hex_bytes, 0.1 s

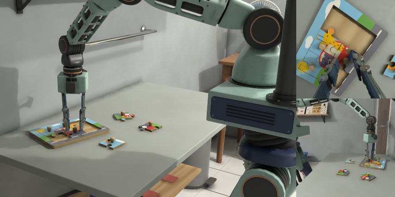R -244 508 1318, 0 100 1, 100 0 1, 36. Base. Camera 1303, 1 30 96, 100 -3 0

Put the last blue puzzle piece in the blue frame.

7C787C77A800800800BD8800800800
